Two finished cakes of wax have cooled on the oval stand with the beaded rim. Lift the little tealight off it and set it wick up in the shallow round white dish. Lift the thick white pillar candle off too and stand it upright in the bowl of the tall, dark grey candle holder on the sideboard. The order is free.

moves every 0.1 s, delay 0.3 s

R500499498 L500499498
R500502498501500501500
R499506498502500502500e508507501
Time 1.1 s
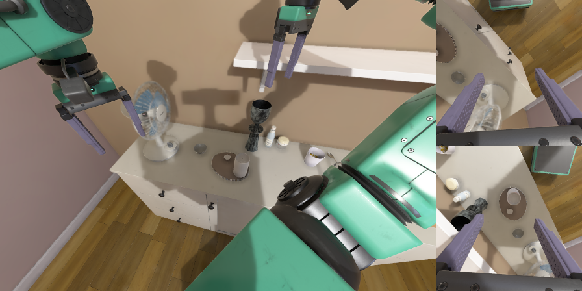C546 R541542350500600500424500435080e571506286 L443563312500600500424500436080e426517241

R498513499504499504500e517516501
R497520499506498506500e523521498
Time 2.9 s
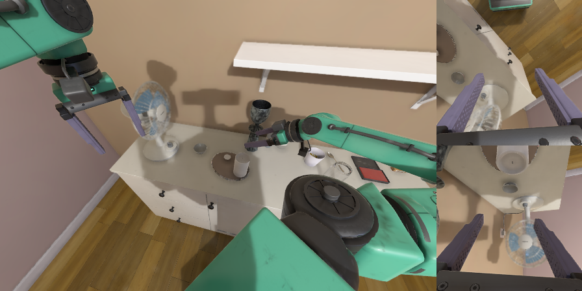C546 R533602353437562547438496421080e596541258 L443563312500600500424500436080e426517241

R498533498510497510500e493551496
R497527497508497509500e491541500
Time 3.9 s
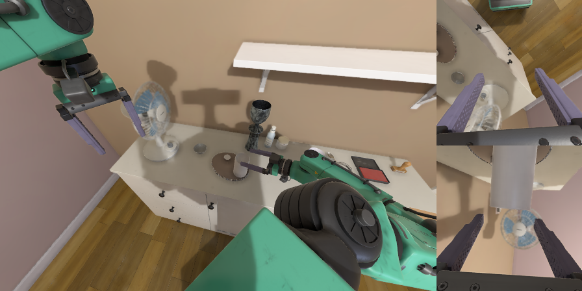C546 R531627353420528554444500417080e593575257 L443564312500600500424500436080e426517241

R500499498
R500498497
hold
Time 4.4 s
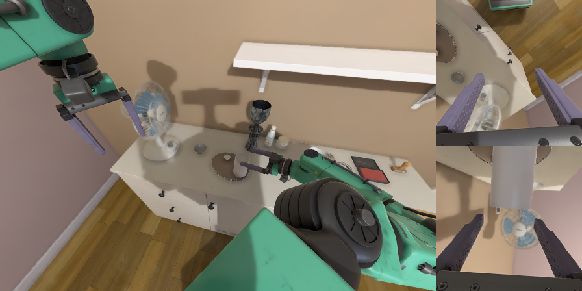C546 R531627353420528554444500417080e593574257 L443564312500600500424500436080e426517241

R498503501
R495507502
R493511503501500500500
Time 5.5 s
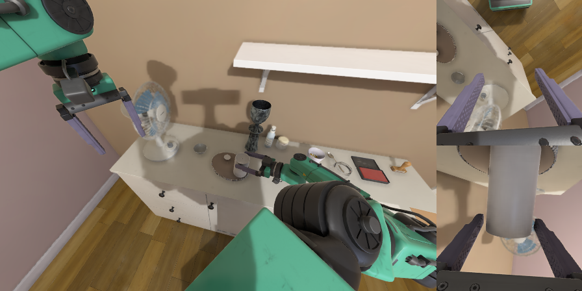C546 R526636356420527554444500417080e590582262 L443564312500600500424500436080e426517241

hold
R500499499500500500472
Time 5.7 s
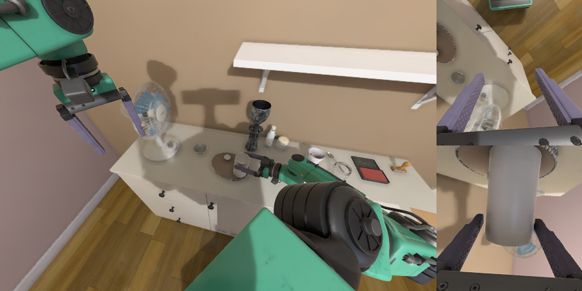C546 R526638357420527553445500417080e590583263 L443564312500600500424500436080e426517241

hold
hold
hold
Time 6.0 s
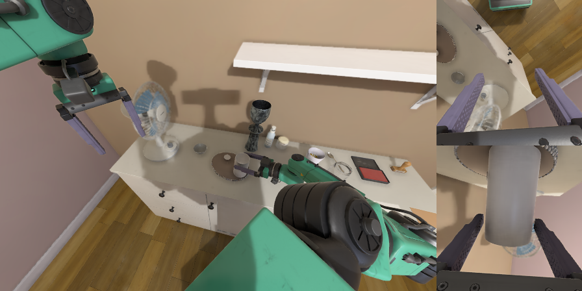C546 R526638357420527553445500417080e590583263 L443563312500600500424500436080e426517241

hold
hold
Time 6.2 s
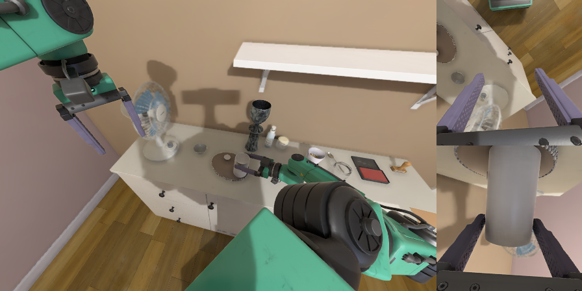C546 R526638357420527553445500417067e590583263 L443563312500600500424500436080e426517241

R500496499
R500492498
R500483499e506488500
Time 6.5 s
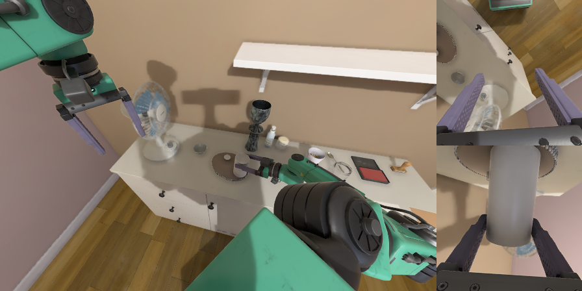C546 R526638357420527553445500417065e590583263 L443564312500600500424500436080e426517241

R500475499501501500500e508483499
R502467501501502500500
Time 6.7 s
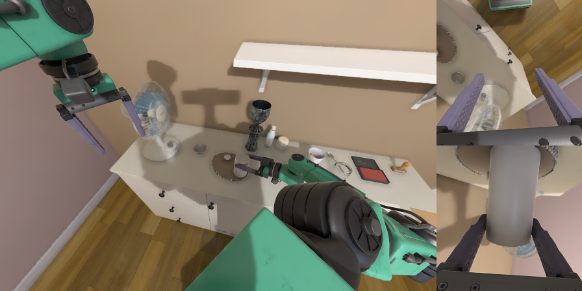C546 R526637357420528553445500417065e590582263 L443564312500600500424500436080e426517241

R505461504
R507458507500502501500
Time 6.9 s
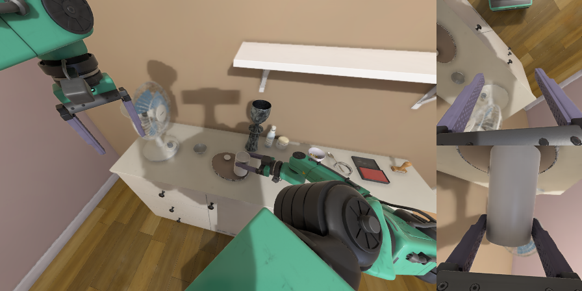C546 R526633357420528553444500417065e591580263 L443564312500600499424500436080e426517241

R509458509500504501500
R509458510501505501500
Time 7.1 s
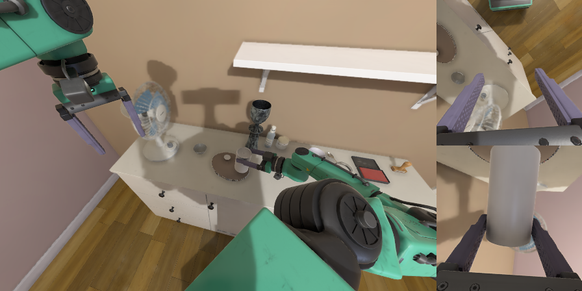C546 R527626357421528555443500418065e593575262 L443563312500600500424500436080e426517241

R509458510502505501500
R508457509502505501500
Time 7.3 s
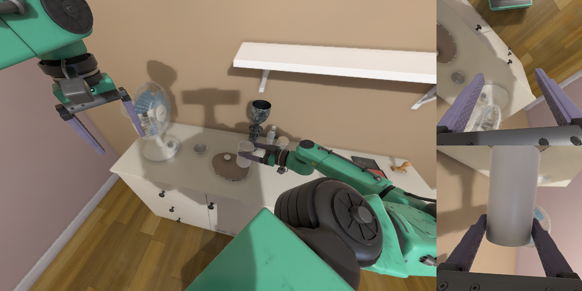C546 R528617360422528556442500419065e595570262 L443563312500600500424500436080e426517241

R508456508502506502500
R506455507503506504500e501484494
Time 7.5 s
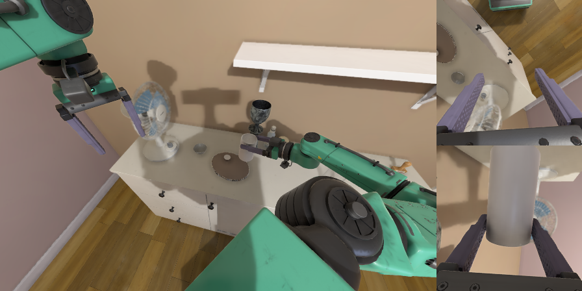C546 R530609362424528559439500421065e596565261 L443563312500600499424500436080e426517241

R505454505505505505500e500488493
R504454504506505505500e499494491
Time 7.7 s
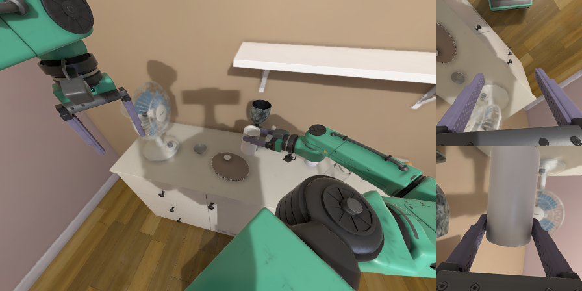C546 R532600364426527562436500424065e597560260 L443563312500600500424500436080e426517241

R504454503506505506500e499496491
R507456507506506506500
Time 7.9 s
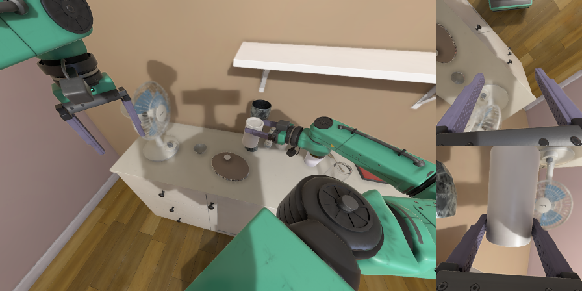C546 R534590366429524566432500427065e597556259 L443563312500600500424500436080e426517241

R513461514506506506500
R519468521506505505500e501518507
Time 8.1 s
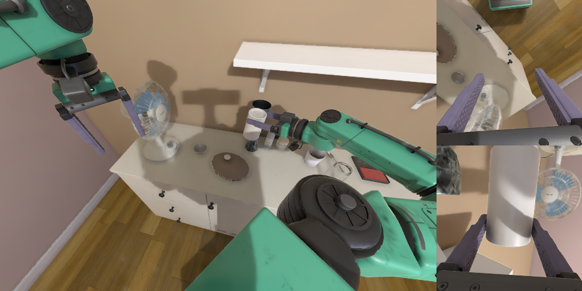C546 R534580367430518569429500429065e597554256 L443563312500600500424500436080e426517241

R525477527507505505500e500529514
R527484530507506505500e499529518
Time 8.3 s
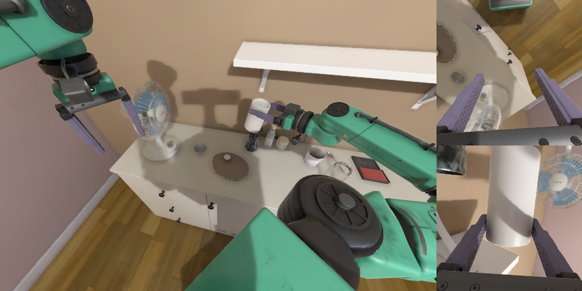C546 R536571370433513573426500432065e597552255 L443563312500600500424500436080e426517241

R527489530506505505500e498525522
R526492528506505505500e497521522
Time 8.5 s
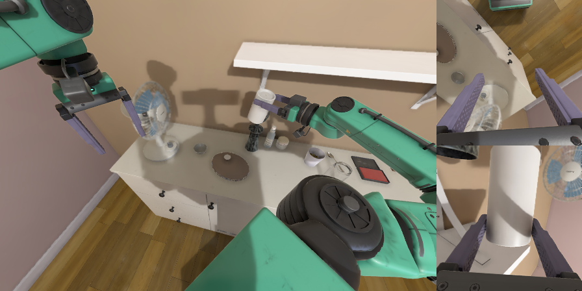C546 R541566375435507576424500435065e597556257 L443563312500600500424500436080e426517241

R522495523506504504500
R516497517504503503500
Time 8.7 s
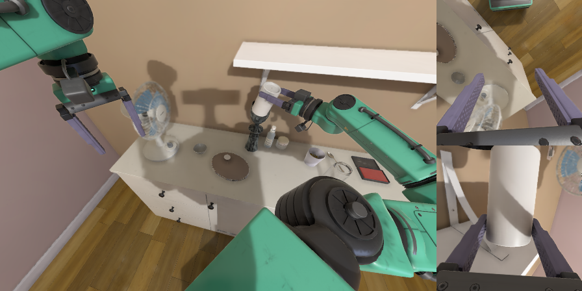C546 R547563382438501578422500438065e596562260 L443563312500600500424500436080e426517241

R511498511503502501500
R506498505
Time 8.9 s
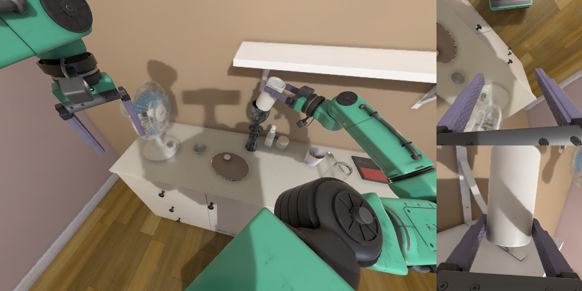C546 R553562388441495580420500441065e596567265 L443563312500600500424500436080e426517240

hold
R499497497500500501500
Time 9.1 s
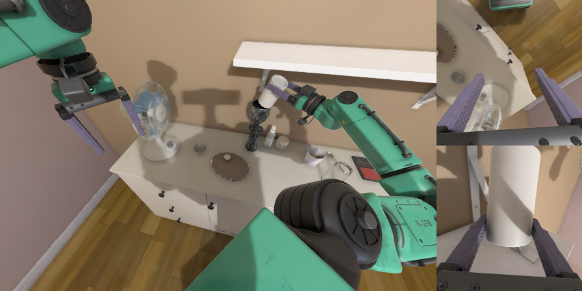C546 R556562392442492581419500442065e595570268 L443563312500600500424500436080e425517240

R499497497
hold
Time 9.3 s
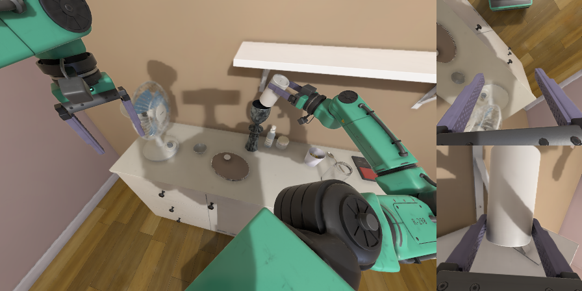C546 R557562394442492581418501442065e594571270 L443563312500600500424500436080e425517240

R500498498501500500500
hold
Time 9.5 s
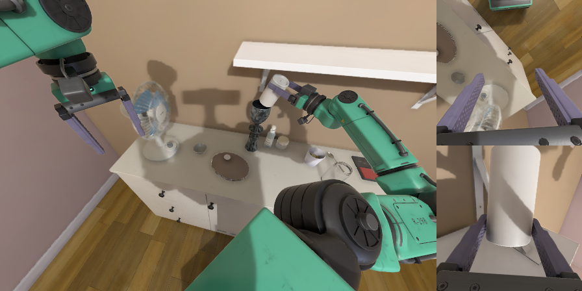C546 R557562393443492581418500442065e594571270 L443563312500600500424500436080e425517240

R498497500
R496497502
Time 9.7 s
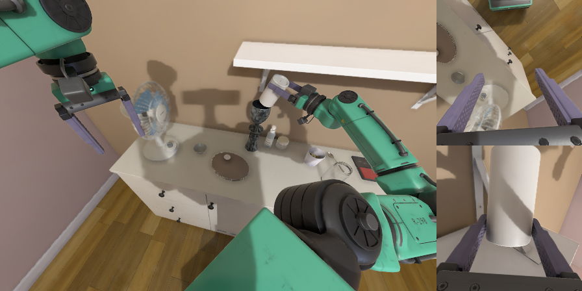C546 R557562394443492581418500442065e594571270 L443563312500600500424500436080e426517241

R495500504
R494502506500500499500
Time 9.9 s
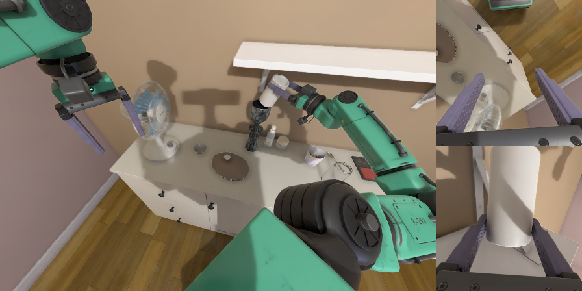C546 R557562394443492581418500442065e594571270 L443563312500600500424500436080e426517240

R493505507498500498500
R493508507495500497500
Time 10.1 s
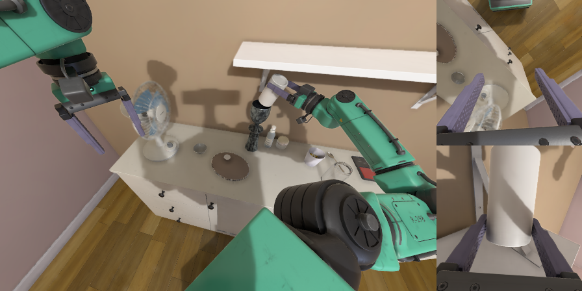C546 R556562395443492581418500442065e594571271 L443563312500600500424500436080e426517241

R494511506493500496500
R494512505492500494500
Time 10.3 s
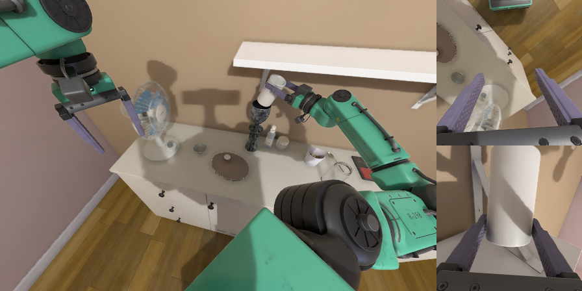C546 R555563397442493581418501442065e594571273 L443563312500600500424500436080e426517241

R494515506491501493500
R493517506491501493500
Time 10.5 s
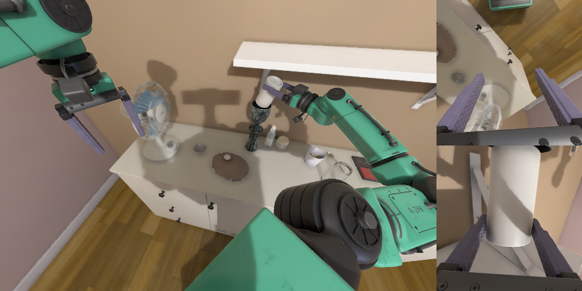C546 R553566399442499582418500442065e595568275 L443563312500600500424500436080e426517240

R494518505491500494500
R495518504492500495500
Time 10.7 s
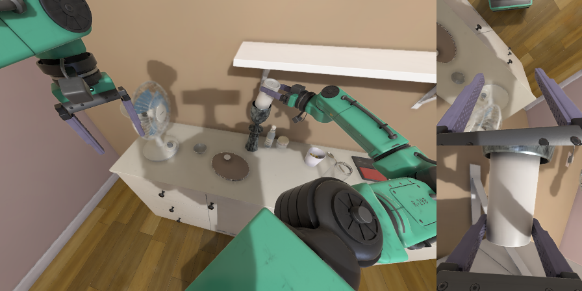C546 R552569401442507581418500442065e595563277 L443563312500600500424500436080e426517240

R497517502495500496500
R498515500497500497500
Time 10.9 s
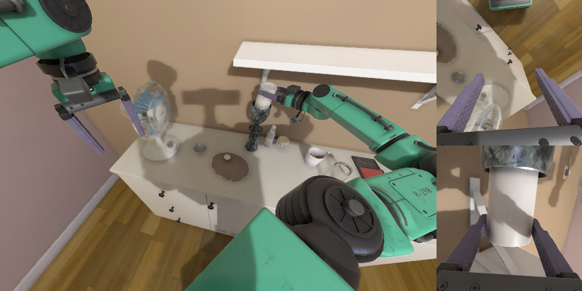C546 R551574403443516581418500443065e595558280 L443563312500600500424500436080e426517240

R499511499498500498500
R500508498499500499500
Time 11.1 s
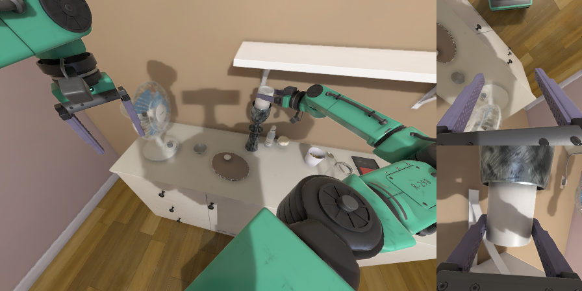C546 R550579404444523580418500442065e595554282 L443563312500600500424500436080e426517240

R500506497
R499504497500500500500
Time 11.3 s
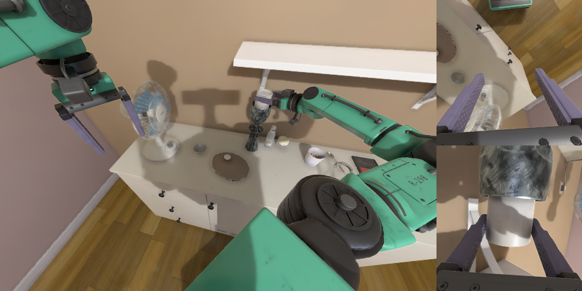C546 R549582404444526579418500442065e595554284 L443563312500600500424500436080e426517240

hold
R500499498
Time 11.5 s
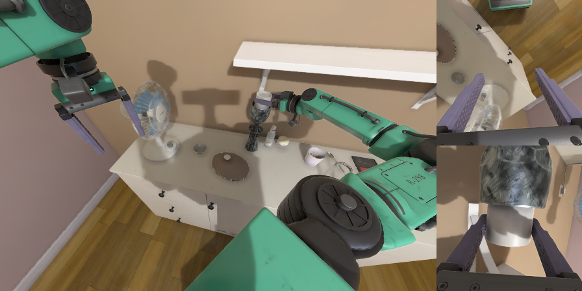C546 R550585404444527579418500442065e594554284 L443563312500600500424500436080e426517240

hold
hold
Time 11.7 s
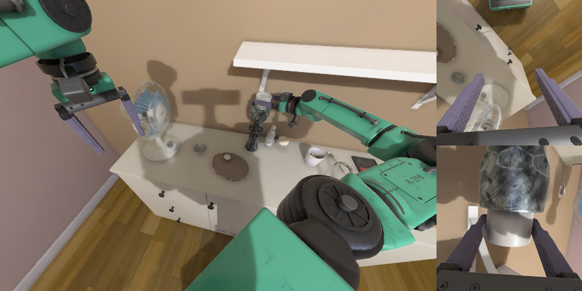C546 R549586404444527579418500442065e594554285 L443563312500600500424500436080e426517240

R500499499500500499515
hold
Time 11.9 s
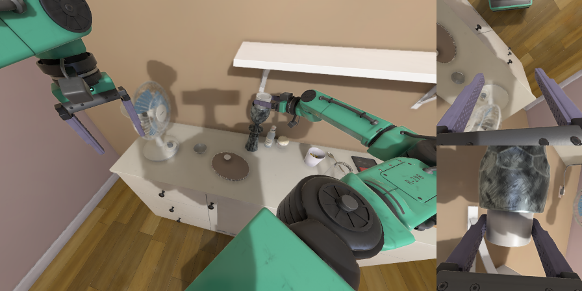C546 R550586405444527579418500442065e594554285 L443563312500600500424500436080e426517241

hold
hold
